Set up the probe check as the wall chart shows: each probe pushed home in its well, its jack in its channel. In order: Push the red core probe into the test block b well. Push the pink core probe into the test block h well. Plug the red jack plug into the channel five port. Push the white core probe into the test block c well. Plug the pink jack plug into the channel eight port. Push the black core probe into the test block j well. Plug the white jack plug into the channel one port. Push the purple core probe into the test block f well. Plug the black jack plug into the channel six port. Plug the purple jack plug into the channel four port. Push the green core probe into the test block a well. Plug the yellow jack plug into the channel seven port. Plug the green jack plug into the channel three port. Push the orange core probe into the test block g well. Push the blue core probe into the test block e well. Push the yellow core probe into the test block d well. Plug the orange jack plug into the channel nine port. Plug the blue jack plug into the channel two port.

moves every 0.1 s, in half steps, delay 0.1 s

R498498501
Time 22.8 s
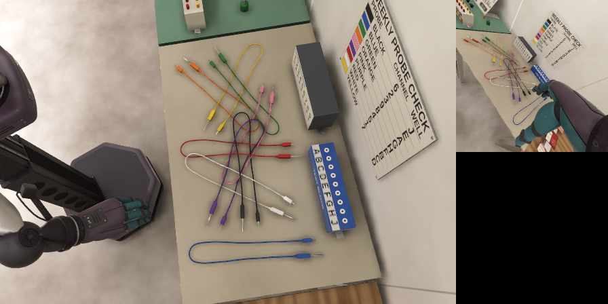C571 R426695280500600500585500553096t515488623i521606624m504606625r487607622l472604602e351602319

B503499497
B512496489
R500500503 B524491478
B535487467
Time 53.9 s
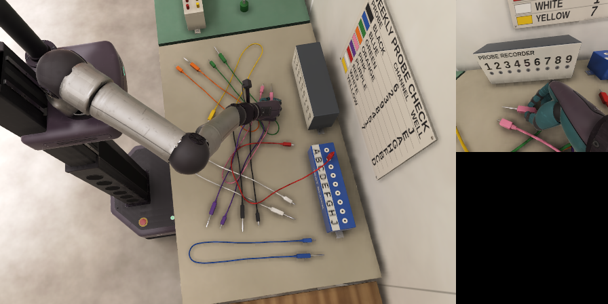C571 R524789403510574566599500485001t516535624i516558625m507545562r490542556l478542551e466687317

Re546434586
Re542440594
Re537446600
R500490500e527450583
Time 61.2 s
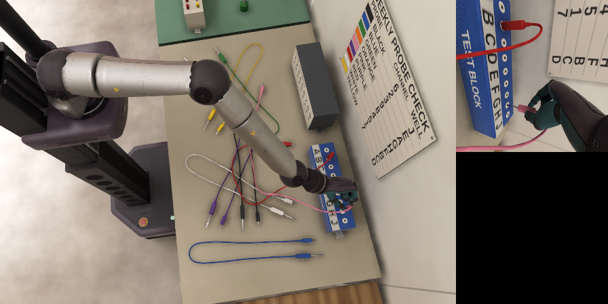C571 R575761297541565436584500554001t516536624i516558625m507545563r490543556l478542551e478664348

R492528496
R493530498
R495530496
R493534498
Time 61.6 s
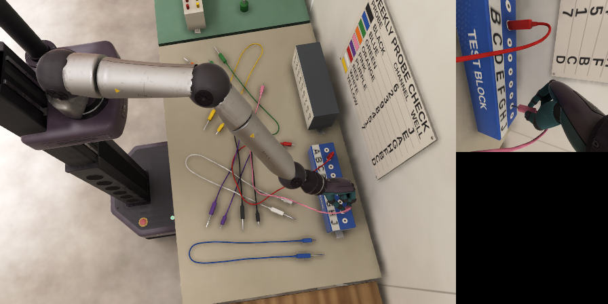C571 R575763297542565436584499554000t515536624i516558625m507545563r490543556l478542551e478666348

R493536498
R496530498
R494524499
R496520498
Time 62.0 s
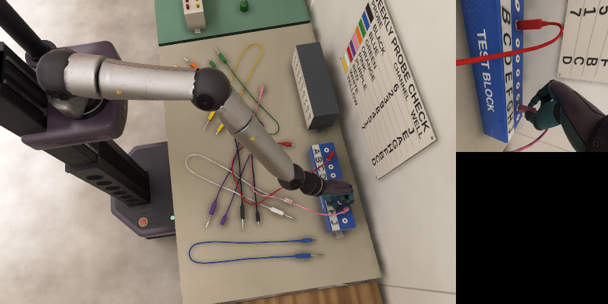C571 R575768297542565436584499554000t515536624i516558625m507545563r490543556l478542551e478670348

hold
hold
hold
R496512498t503528487i505472486
R497506500t501510497i502490497
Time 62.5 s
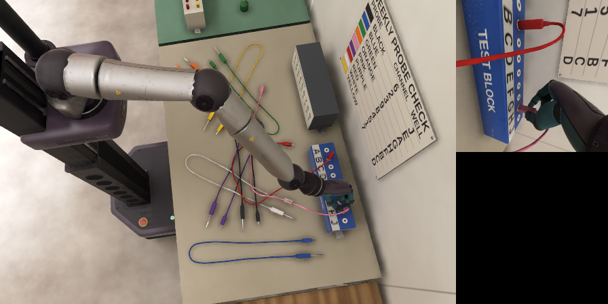C571 R575768297542564436584499554001t515536624i516558625m507545563r490543556l478542551e478671348

R497502500t500499500i500501500
R497500500t500497500i499503500
R498496501t500496500i499504500
hold
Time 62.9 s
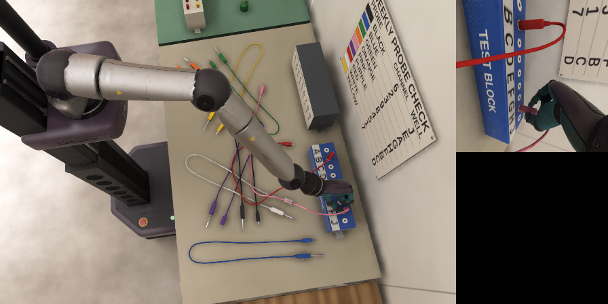C571 R575769297541565436584500554005t514533624i516561625m507545563r490543556l478542551e478671348

R495490506t501497500
R492486509m500500502r500500503l500499501
R485478519t500499500m500499507r500499504l501498505
R478468530i500501500m500499505r500496505l501497505
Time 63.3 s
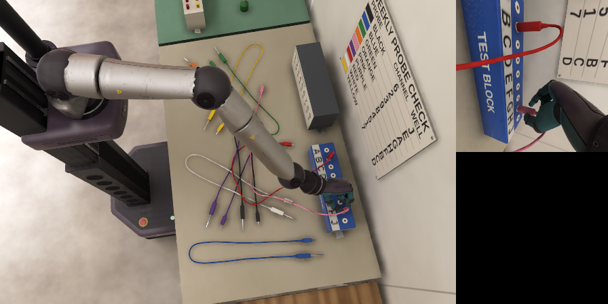C571 R574767298541565436584500554009t515530624i515563625m507544566r490543559l478541552e479668349

R470458546505504504500m500497505r500498506l501499506
R465450555512510509500m499499504r500500504l500499504
R460454559527518515500r500501503l500500503
R457462559539526521500r500500502l500500502
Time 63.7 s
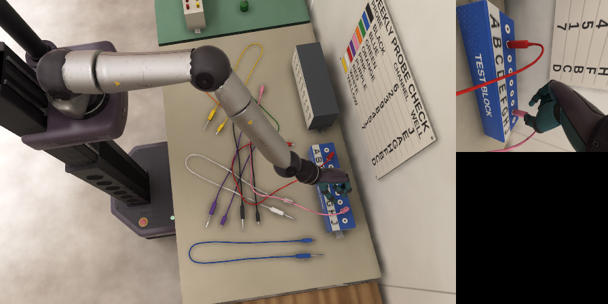C571 R569760307536570438587500550009t515530624i515564625m506542572r490541564l479539558e478656355

R457470556552534525500m500501502
R458474553561538526500
R459474552566542523500m500501502
R461474551568546518500
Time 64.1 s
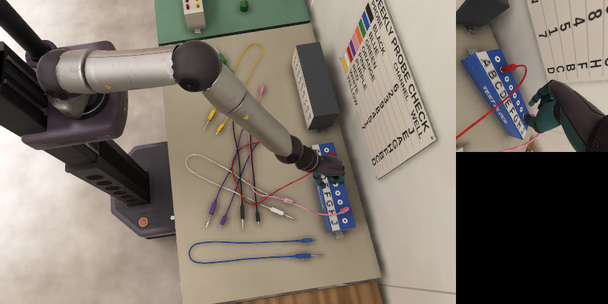C571 R561757316514590459595499531009t515530624i515564625m506543574r490540566l479539559e472642341

R459478552565552513500
R458482553563558509500
R455488553561560503500
R452490552559562497500
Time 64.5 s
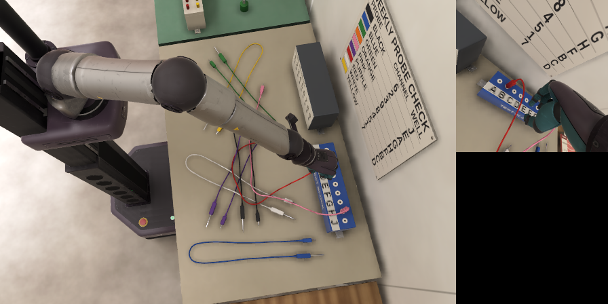C571 R554754325501599488600499504009t515530624i515564625m506544574r490540566l479539559e468637332

R451496551555566493500
R451500551550568489500
R451506551543572487500
R451510551538574483500
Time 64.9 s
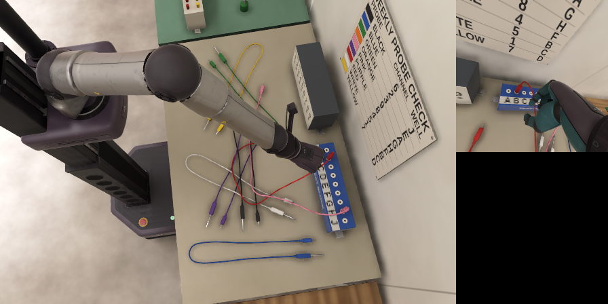C571 R546754336509597521592500461009t515530624i515564625m506544574r490540566l479539559e467631338

R451512551532576480500
R450516549527576476500
R450522549522578476500
R451530548517578477500
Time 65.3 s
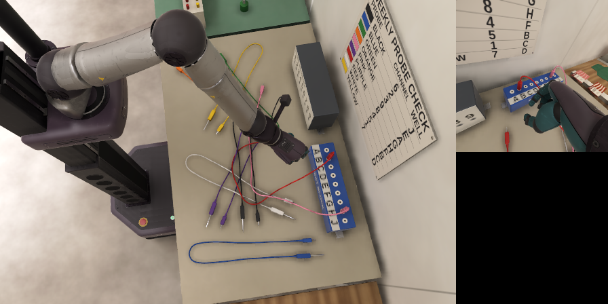C571 R540756345530591530570500429009t515530624i515564625m506544574r490540566l479539559e469629352

R454540548513580477500
R455548550508582478500e510562634
R456554552506582478500
R456556552501580479500
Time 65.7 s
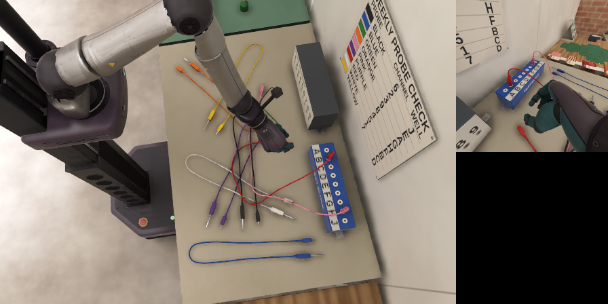C571 R533763353555582514525500403009t515530624i515564625m506544574r490540566l479539559e471638378

R460560549501574482500
R463562544501564484500
R472562532500548490500
R480558520499532493500
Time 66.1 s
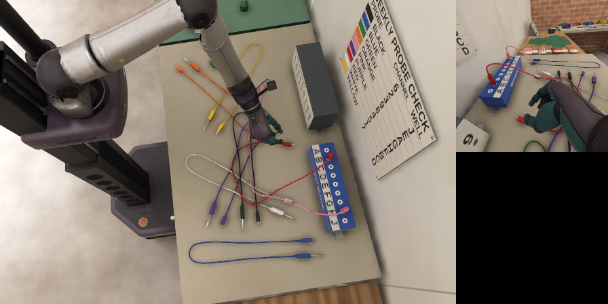C571 R528772359564576493490500400009t515530624i515564625m506544574r490540566l479539559e472648387

R489546509
R495534504
R497518500500502500500
hold
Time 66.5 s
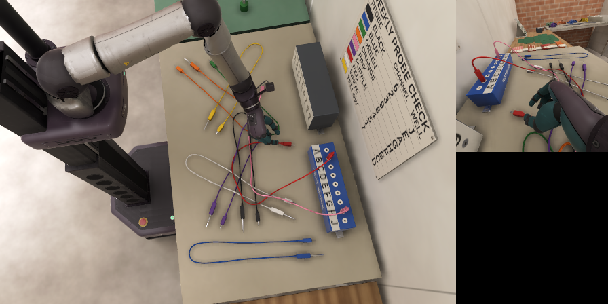C571 R526779361565575486480499402009t515530624i515564625m506544574r490540566l479539559e474658389

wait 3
R500498497
R501498494
hold
hold
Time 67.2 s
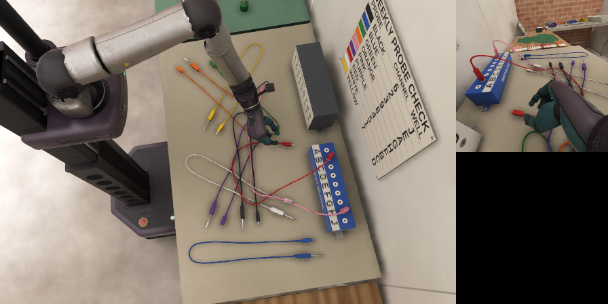C571 R526780361565575486480499402009t515530624i515564625m506544574r490540566l479539559e474659389

hold
hold
R508504497t500498501i499502500
R519510492502496499500
R534520489500494497500t500498500i500502500
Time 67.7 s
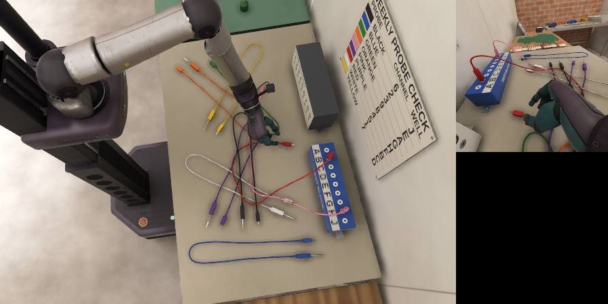C571 R527780360565575486480499402011t515529624i515565625m506544574r490540566l479539559e474660388

R542526485500492497500
R537534489
R525534493502496499500
R512530496
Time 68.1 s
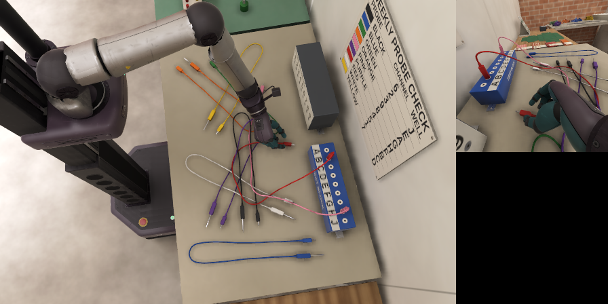C571 R534785359566574489483500401013t515527624i515566625m506544574r490540566l479539559e475666387

R505522496
hold
hold
R499502498
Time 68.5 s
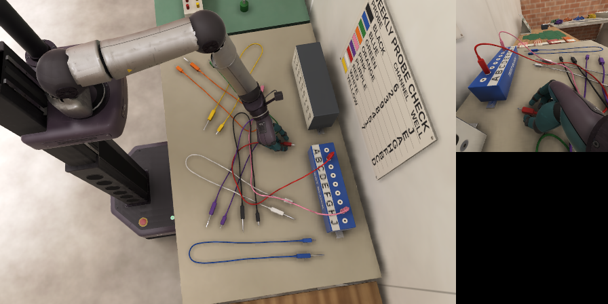C571 R535789359566574489484500401013t515527624i515566625m506544574r490540566l479539559e475669386

R499500498
hold
hold
Rt500505500i500495500
R499496498
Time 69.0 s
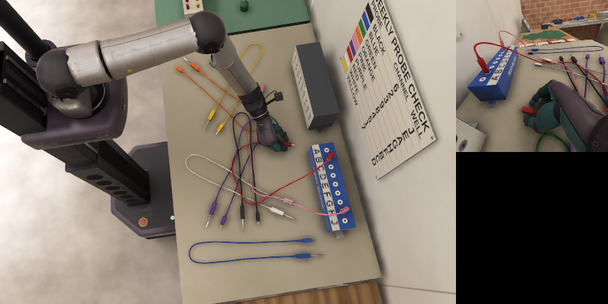C571 R535789359566574489484500401013t515527624i515566625m506544574r490540566l479539559e475670386

Ri500495500
Rt500504500i500494500
hold
Rt500503500i501494500
